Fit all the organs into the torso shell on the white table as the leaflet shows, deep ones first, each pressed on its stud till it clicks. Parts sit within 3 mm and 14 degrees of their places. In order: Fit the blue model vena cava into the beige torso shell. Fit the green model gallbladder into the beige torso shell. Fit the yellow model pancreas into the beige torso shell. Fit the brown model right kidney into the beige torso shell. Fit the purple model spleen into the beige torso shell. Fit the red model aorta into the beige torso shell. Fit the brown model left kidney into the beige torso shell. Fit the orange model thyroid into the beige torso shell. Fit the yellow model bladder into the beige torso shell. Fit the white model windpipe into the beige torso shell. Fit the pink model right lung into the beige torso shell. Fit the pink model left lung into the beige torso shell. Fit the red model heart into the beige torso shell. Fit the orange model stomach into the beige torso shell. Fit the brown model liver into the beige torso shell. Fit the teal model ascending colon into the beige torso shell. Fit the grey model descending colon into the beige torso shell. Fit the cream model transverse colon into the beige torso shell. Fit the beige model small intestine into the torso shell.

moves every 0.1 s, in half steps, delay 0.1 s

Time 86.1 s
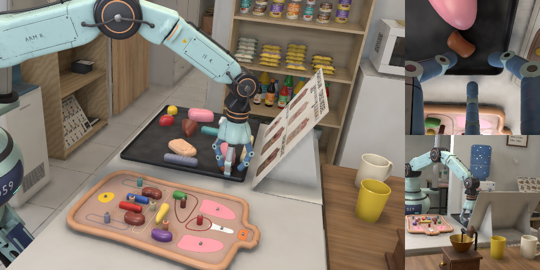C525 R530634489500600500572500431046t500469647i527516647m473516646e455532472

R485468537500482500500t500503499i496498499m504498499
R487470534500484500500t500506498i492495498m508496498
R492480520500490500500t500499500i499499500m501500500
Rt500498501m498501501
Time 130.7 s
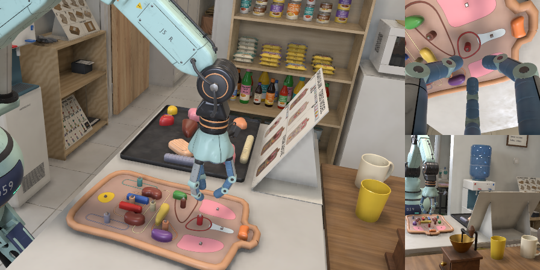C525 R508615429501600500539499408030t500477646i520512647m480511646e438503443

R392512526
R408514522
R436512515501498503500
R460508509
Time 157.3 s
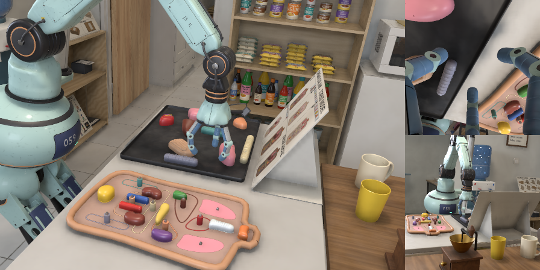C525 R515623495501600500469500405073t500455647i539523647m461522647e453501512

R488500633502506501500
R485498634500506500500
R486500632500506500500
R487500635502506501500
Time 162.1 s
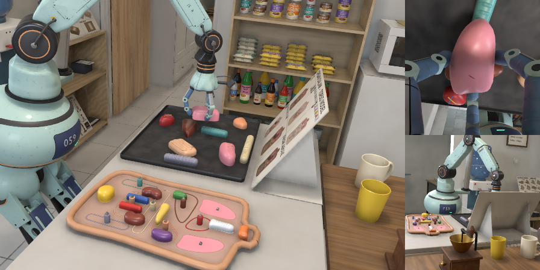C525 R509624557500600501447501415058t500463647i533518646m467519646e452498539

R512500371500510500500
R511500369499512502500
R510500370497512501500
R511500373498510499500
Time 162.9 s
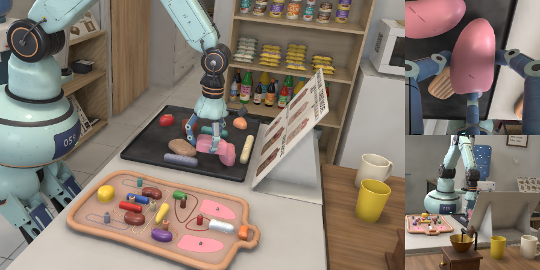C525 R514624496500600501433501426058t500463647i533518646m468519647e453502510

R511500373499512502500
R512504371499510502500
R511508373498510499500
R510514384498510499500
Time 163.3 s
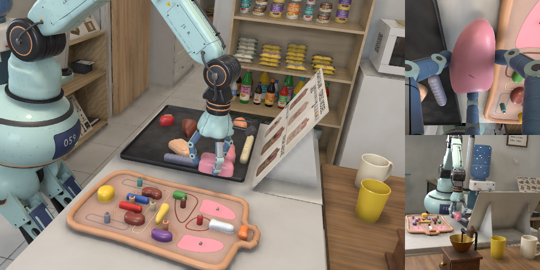C525 R516624470499600501428500431058t500463647i533518646m468519647e455508499

R508520396498508499500
R506518427498506499500
R505512455498504499500
R502506479
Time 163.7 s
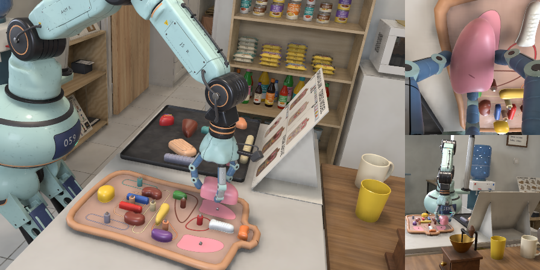C525 R517628448499600501423500436058t500463647i533518646m468519647e457519488

hold
hold
hold
Rm504496499
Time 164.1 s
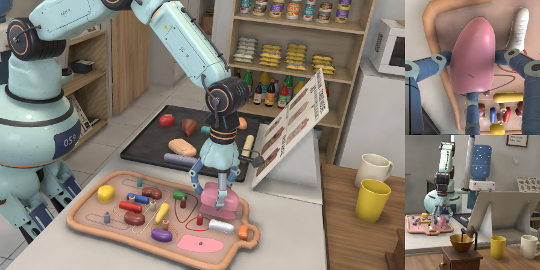C525 R518629445500600500423500436058t500463647i533518646m468519647e457520486

R500500500
R499508502500502500500
R497516501500504500500
R497518501
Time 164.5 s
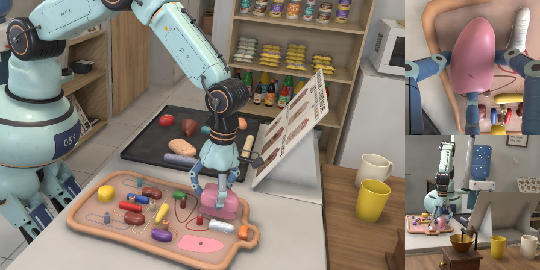C525 R518630446500600500422500437058t500463647i533518646m467519647e457521486

R500516500
R500514500
R500514500
R500512500
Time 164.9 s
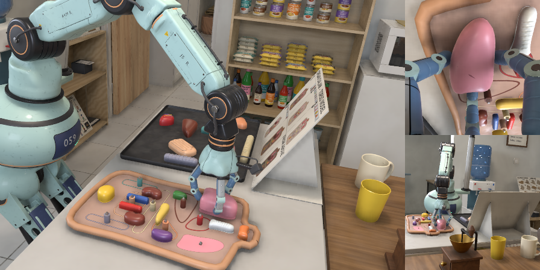C525 R517634445500600500422500438058t500463647i533518646m467519647e458523486

R500510500
R500508500
R500510500i494492498
hold
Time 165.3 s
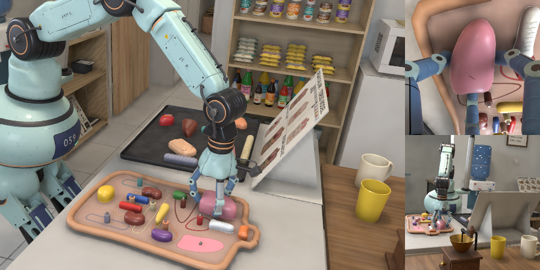C525 R517635445500600500422500438058t500464647i532518646m467519647e458524485

R502508501500500500500
hold
hold
R501500498
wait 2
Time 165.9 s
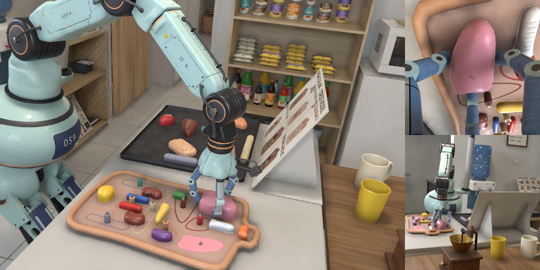C525 R517635445500600500422500438058t500464647i532518646m467519647e458524485

hold
R500500500
hold
hold
hold
R500500500
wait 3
Rt500505499i495494499m504497499
R500504500t500502500i498498500m502499500
R500510500t500499500i501500500m499500500
Rt500497500i503501500m497502500
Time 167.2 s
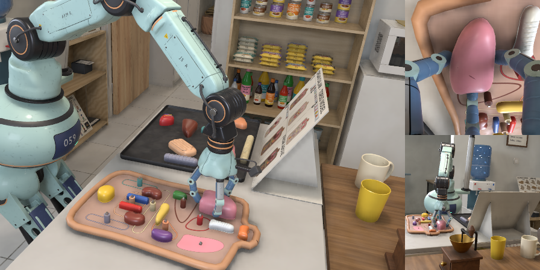C525 R517636445500600500422500438060t500462647i533519647m467519647e458524485

Rt500495500i504502500m495502500
Rm496502500
Rm498501500
hold
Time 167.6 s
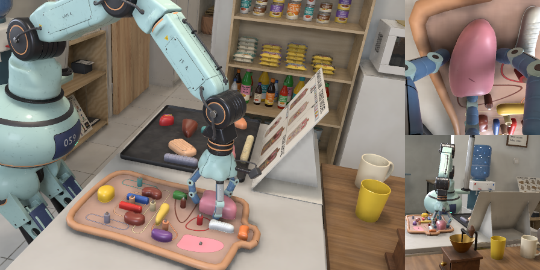C525 R517636445500600500422500438068t500458647i537520647m463521647e459524485

Ri500501500
R502488501
R502472501
R502454501
R500444504500498500500t500501500i499499500m501500500
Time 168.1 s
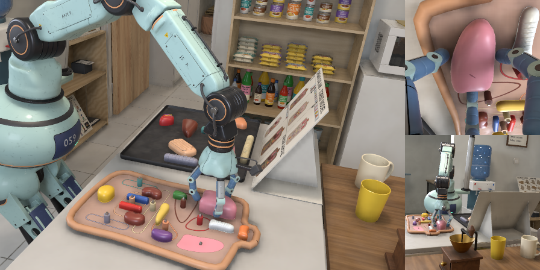C525 R518633446500600500422500438069t500458647i536521647m463521647e458522486

R504452522500488500500
R508470547500476500500
R511486575500464500500
R515494598502452501500
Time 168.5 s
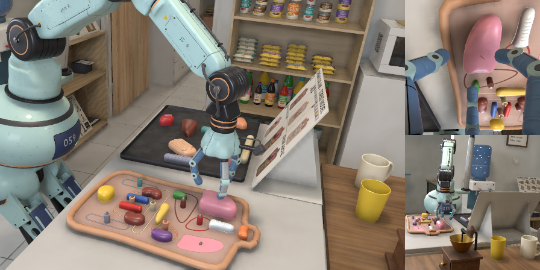C525 R518624451500600500428500431067t500458647i536520647m463521647e456515490

R518500615502444501500
R518500622500438500500
R517500624500438500500
R517500624502440501500
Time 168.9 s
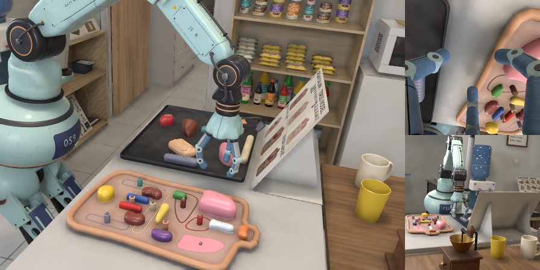C525 R522623475500600500462500407067t500458647i536520647m463521647e457510502

R520502623502438501500
R517506619502440501500
R516510614503444499500
R514514599503450499500
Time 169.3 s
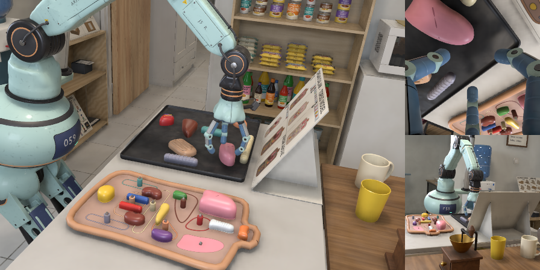C525 R527624505500600500513500401067t500458647i536520647m463521647e460508517

R512514573500462500500
R509510548500476500500
R503504524503488499500
hold
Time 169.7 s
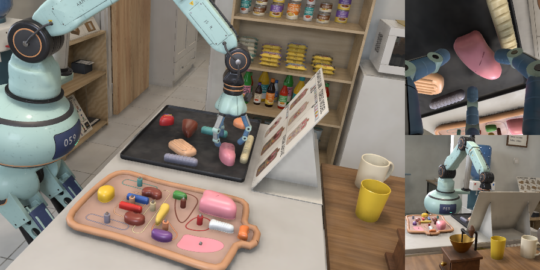C525 R529626519500600499537500407067t500458647i536520647m463521647e462509522

R500500500
hold
R498502499t500496500i504503500m497502500
R491504491t500491500i508505500m493504500
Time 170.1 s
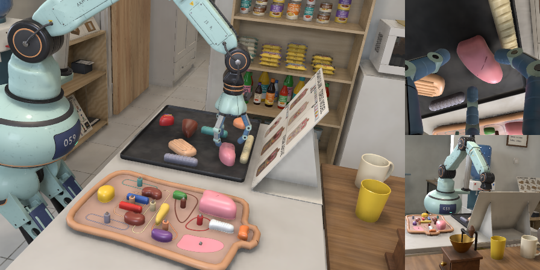C525 R529627520500600500538500408067t500458647i536520647m463521647e462509523

R484508483500502500500
R487520486
R494532495
R498534499
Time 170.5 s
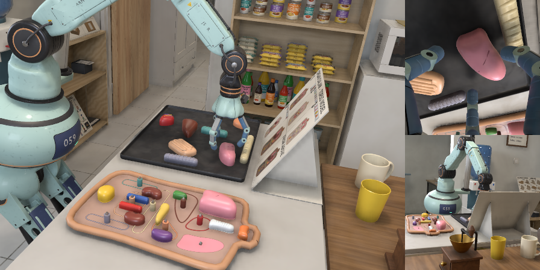C525 R526629517500600501538500407083t500450647i543525647m457525647e461509521

R500528500
R500520500
R500514500
R498510499
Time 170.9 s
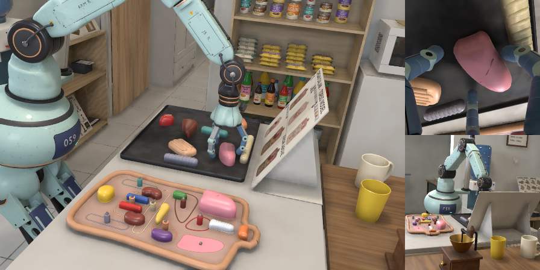C525 R526635517500600500538500407084t500450647i543525647m457525647e464513521

R496504500
R490502502
R486500502
R487496500
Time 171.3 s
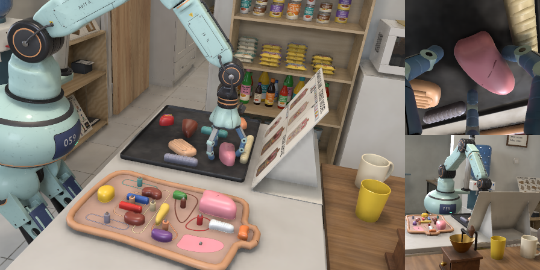C525 R525636517500600500538500407084t500450647i544525647m457525647e464513521

R496488500
R500468500
R502448501500502500500t500505500i496498500m504498500
R511456510499520502500
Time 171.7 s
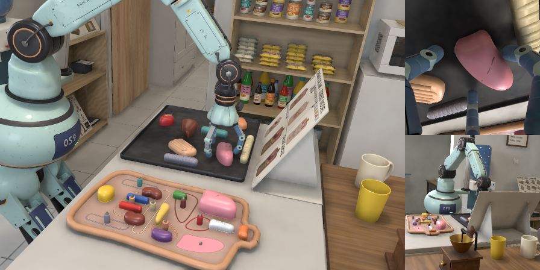C525 R524633517500600500538500407084t500450647i544525647m457525647e462510521

R524476519499540502500t500505500i496498500m504497500
R521494515500532500500t500504500i496497500m504497500
Ri497498500
R500500500500502500500t500506499i492496499m508496499
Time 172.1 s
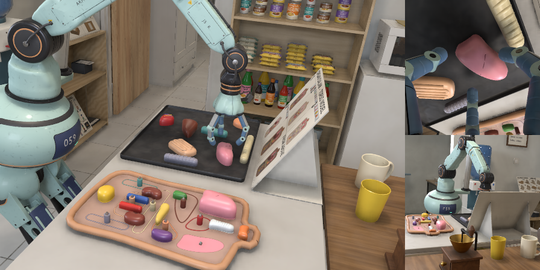C525 R527627520500600500519500402074t500455647i540523647m461522647e461508523

Rt500502500i498499500m502499500
R500502500t500499500m499501500
R500518500500498500500t500498500
R499536502500496500500
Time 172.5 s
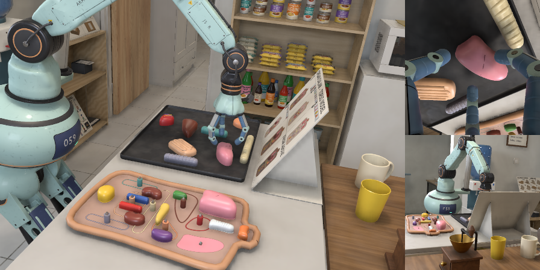C525 R527627520500600500518500402066t500459647i536521646m465520647e461508523

R499540502
R500536500
R500528500
R500520500
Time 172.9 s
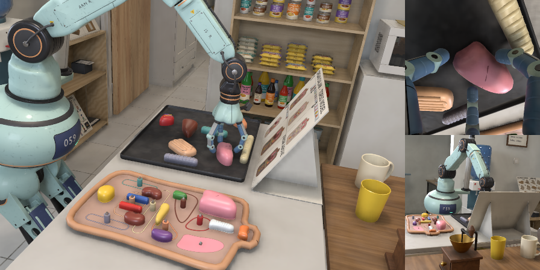C525 R527635520500600500519500402068t500457647i536521647m463521647e464513523

hold
R500502500
Rt500505500i496497500m504498500
hold
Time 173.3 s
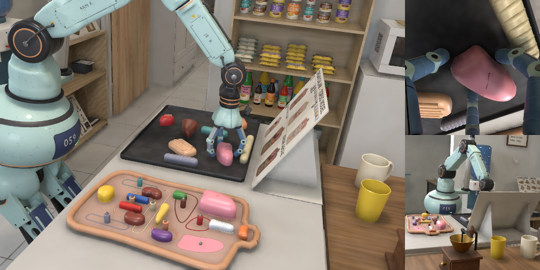C525 R527637520500600500519500402068t500458647i536521647m463521647e465514523

Rt500505500i496497500m504497500
Rt500505500i495498500m504497500
Rt500505500i495498500m504497500
Rt500505500i495498500m505498500
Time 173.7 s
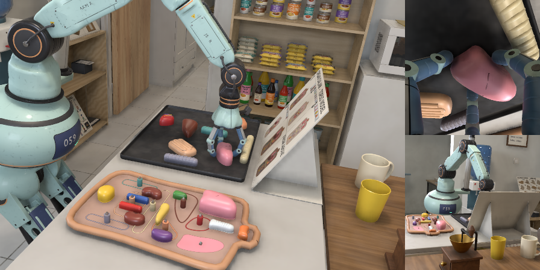C525 R527637520500600500519500402056t500464647i532518647m468518647e465514523

Rt500502500i500500499m501500500
Rt500503499i495497499m505498499
Rt500506498i490495497m509495497
Rm510495497
Rt500506498
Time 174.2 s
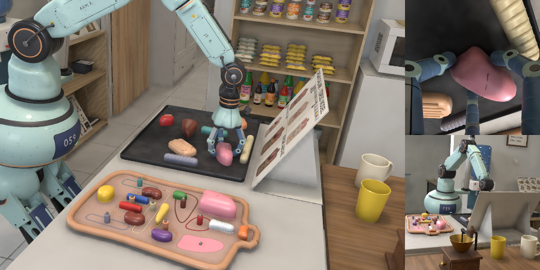C525 R527637520500600500519500402053t500467647i531517647m469518647e465514523

hold
hold
R500486500
R499468497500498500500
R497450485500494500500
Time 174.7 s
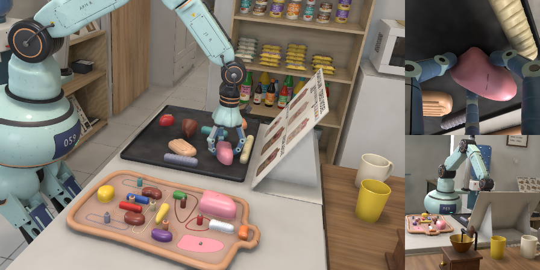C525 R527634520500600500520500402051t500468646i530517647m469517646e464512523

R493440465500488500500
R489444438500478500500
R483458415500468500500
R480478395500462500500
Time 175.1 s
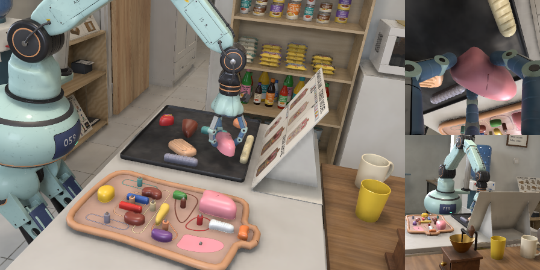C525 R525623507500600500536500407051t500468646i530517647m470517646e458505517

R477494387500458500500
R475500382500456500500
R475500382499456502500t500504499i490497497
R475500382499456502500
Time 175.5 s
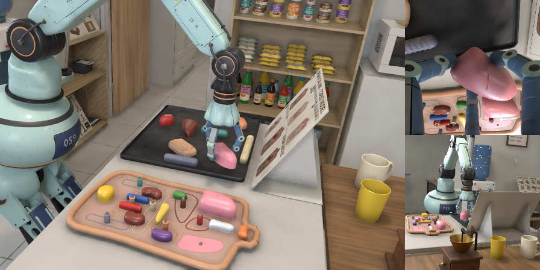C525 R520622485500600501561500420051t500468646i530517647m470517646e456505508

R477500383500456500500
R476498380498454499500
R475500382498456499500
R475500382500456500500
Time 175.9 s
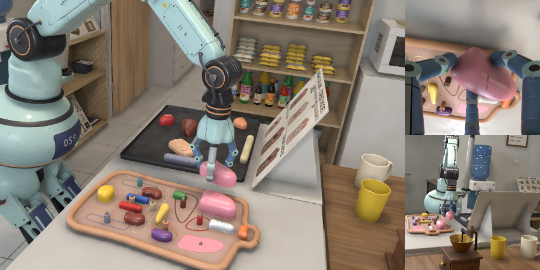C525 R514622459500600500584500445051t500468646i530517646m469517646e454509496

R477500383500456500500
R476504380498454499500m510497497
R476510384498456499500
R478516394498460499500
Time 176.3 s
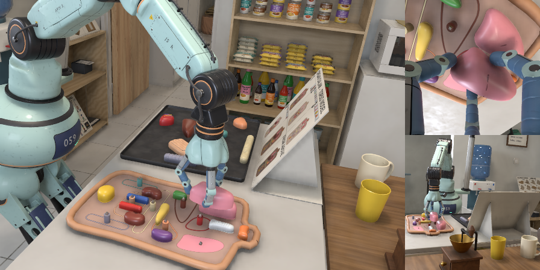C525 R509623432500600501597500476051t500468646i530517646m469517646e452516483

R480520407498466499500
R487520433498474499500
R492514455498484499500
R497506480500492500500
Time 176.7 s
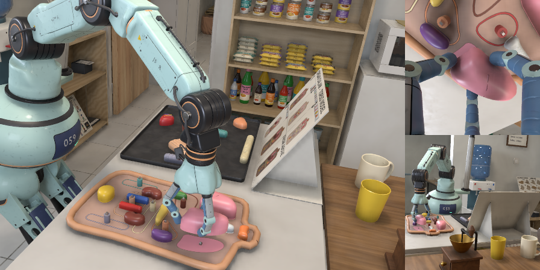C525 R505627414500600500600500500051t500468646i530517646m469517646e450529471

hold
R500500500498500499500m510497497
R500500500
hold
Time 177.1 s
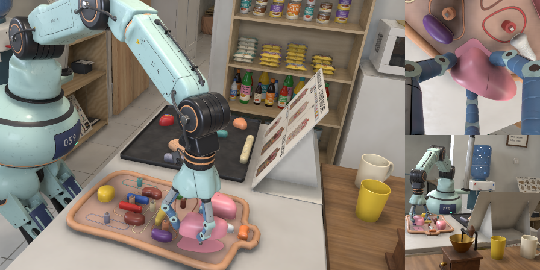C525 R505627413500600500600500501051t500468646i530517646m470517646e450529470

R501502503500502500500
R499508502500506500500t500503499
R497516501500508500500
R498524499500506500500i490498497
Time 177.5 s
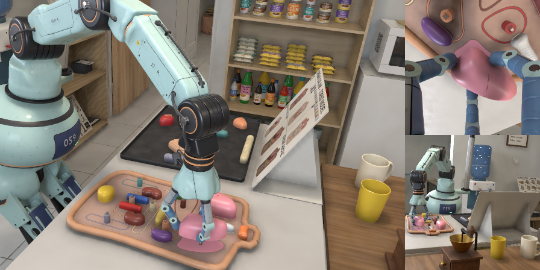C525 R505629413500600500600500498051t500468646i530517646m470517646e450530470

R500528500
R500524500
R500518500t500503500m510498498
R500512500
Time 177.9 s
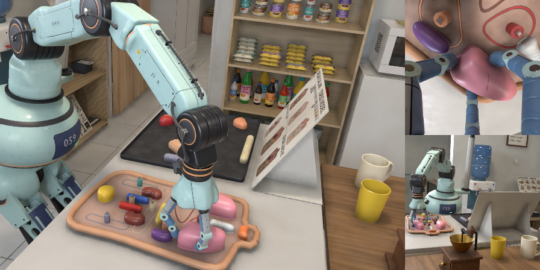C525 R505635413500600500600500497051t500468646i530517646m469517646e451533469

R500508500
R502508501i490498498
R502510501
hold
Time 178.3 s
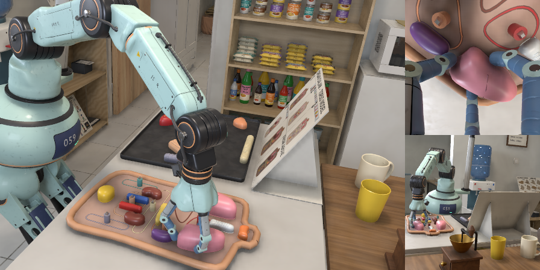C525 R504635413500600500600500497051t500468646i530517646m470517646e451534469

hold
Rt500502499i492499498m508499498
R502506501t500501500i497500500m503500500
R502494501t500499500i501501500m499501500
R502478501t500498500i502502500m498502500
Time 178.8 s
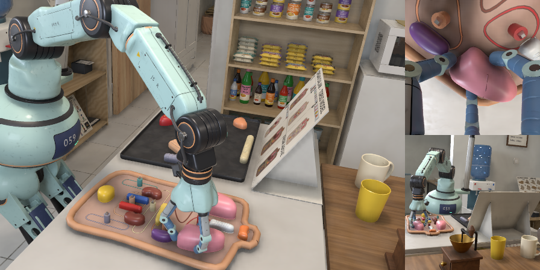C525 R505636413500600499600500497051t500468646i530516646m469516646e451534469

R501454503t500498500
R499442506i501500500
R493452526500496500500t500494500i503502500m497502500
R490470551502492501500
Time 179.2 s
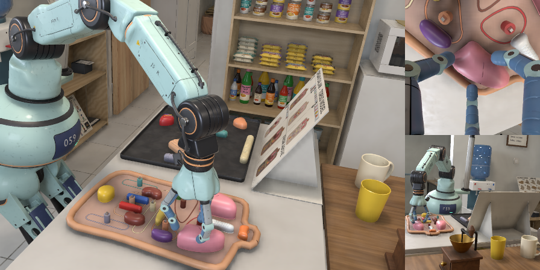C525 R505627414500600500600500497056t500465646i532518646m467518646e450528471

R488484579502490501500
R483496604500488500500
R480500618500484500500
R478498626502482501500
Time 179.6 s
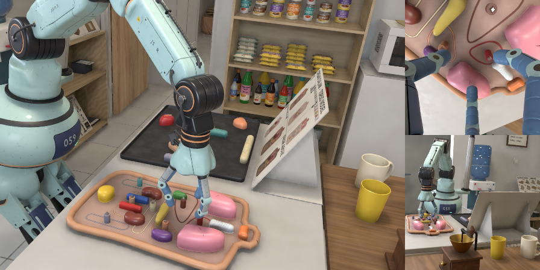C525 R502623430500600500600500504064t500460646i534520646m465520646e448514480

R478498626502484501500
R480500627502484501500m500501501
R479500629502482501500
R478498626502482501500
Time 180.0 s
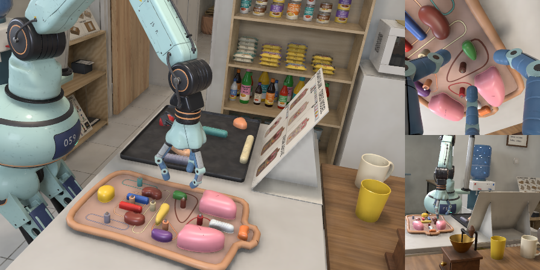C525 R497623461501600500598499519064t500460646i534520646m465520646e445498498

R479498624502484501500
R478500626502484501500
R478500626501484503500
R480500627502482501500
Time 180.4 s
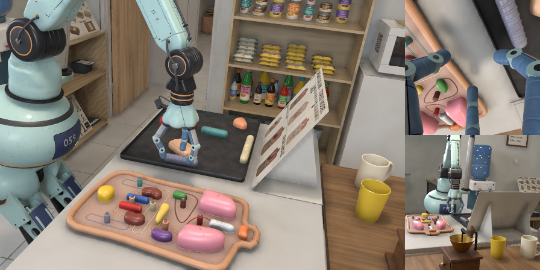C525 R492623486501600500596500530064t500460646i534520646m465521647e443493508

R480500627502482501500
R479500624502484501500
R480500627502484501500
R481500625502484501500
